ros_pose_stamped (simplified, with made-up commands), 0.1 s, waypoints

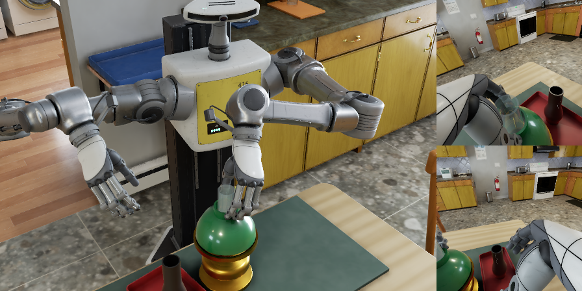R 488 -419 1092, 23 54 -81, 92 -40 0, 74, tips 11 5 134, 25 96 135, 6 96 135, -11 96 131. L 569 -233 1050, -4 -38 -93, -100 10 1, 45, tips 14 -21 134, 25 -82 136, 7 -81 135, -11 -74 131. Camera 1352 -624 1790, -75 36 -55, 43 90 -1
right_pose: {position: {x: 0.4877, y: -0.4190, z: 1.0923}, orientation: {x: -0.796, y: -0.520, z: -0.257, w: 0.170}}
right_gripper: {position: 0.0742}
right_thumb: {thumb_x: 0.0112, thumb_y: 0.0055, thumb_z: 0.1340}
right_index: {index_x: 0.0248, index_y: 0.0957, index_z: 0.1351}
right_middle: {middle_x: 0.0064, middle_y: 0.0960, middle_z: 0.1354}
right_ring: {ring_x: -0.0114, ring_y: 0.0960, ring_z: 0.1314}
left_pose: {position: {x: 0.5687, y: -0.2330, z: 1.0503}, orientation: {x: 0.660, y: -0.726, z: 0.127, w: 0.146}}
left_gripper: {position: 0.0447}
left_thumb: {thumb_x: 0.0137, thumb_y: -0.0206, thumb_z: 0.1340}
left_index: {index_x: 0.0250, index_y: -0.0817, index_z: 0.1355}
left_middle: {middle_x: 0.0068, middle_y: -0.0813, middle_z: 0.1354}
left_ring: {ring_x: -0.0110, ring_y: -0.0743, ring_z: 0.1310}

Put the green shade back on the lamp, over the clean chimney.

right_pose: {position: {x: 0.4879, y: -0.4193, z: 1.0918}, orientation: {x: -0.798, y: -0.520, z: -0.254, w: 0.168}}
right_gripper: {position: 0.0740}
right_thumb: {thumb_x: 0.0117, thumb_y: 0.0055, thumb_z: 0.1341}
right_index: {index_x: 0.0248, index_y: 0.0961, index_z: 0.1352}
right_middle: {middle_x: 0.0064, middle_y: 0.0958, middle_z: 0.1353}
right_ring: {ring_x: -0.0113, ring_y: 0.0956, ring_z: 0.1314}
left_pose: {position: {x: 0.5687, y: -0.2330, z: 1.0443}, orientation: {x: 0.660, y: -0.726, z: 0.127, w: 0.146}}
left_gripper: {position: 0.0311}
left_thumb: {thumb_x: 0.0207, thumb_y: -0.0656, thumb_z: 0.1170}
left_index: {index_x: 0.0223, index_y: -0.0528, index_z: 0.1266}
left_middle: {middle_x: 0.0064, middle_y: -0.0645, middle_z: 0.1303}
